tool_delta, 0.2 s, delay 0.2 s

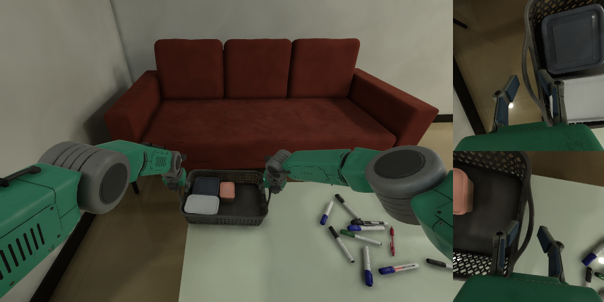R 173 628 585, 1 93 37, 100 1 -4, 37. L -187 629 597, 2 94 35, 100 0 -5, 38. Base. Head 0 36. Camera 1154, 0 59 80, 100 0 0

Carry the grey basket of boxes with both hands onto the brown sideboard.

R501500501500500500463 L500500500500500500462 B500500500
